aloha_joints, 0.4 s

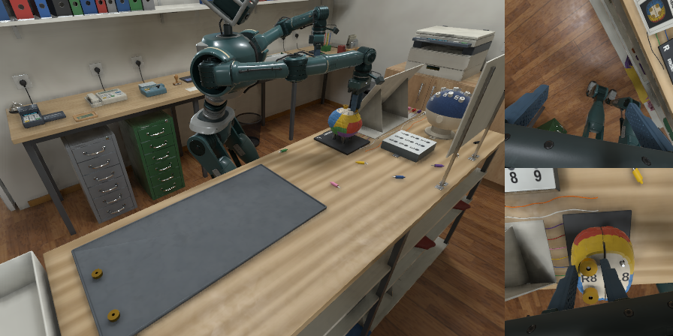R joints 95 -8 -92 34 -85 93 66, 588 21 171, 0 0 -100, -41 -91 0, 33. L joints 121 72 -97 114 -71 107 -125, 368 331 284, 0 0 -100, 19 -98 0, 110. Torso joints 365. Base. Camera 536 -1217 642, -27 79 -56, 95 31 -2
[2.116, 1.251, -1.685, 1.987, -1.246, 1.866, -2.177, 1.00, 1.653, -0.141, -1.600, 0.600, -1.492, 1.615, 1.158, 0.30, 0.365, 0.000, 0.000, 0.000]

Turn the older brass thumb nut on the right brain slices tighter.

[2.116, 1.252, -1.685, 1.987, -1.246, 1.866, -2.177, 1.00, 1.667, -0.121, -1.585, 0.671, -1.492, 1.628, 0.568, 0.30, 0.365, 0.000, 0.000, 0.000]
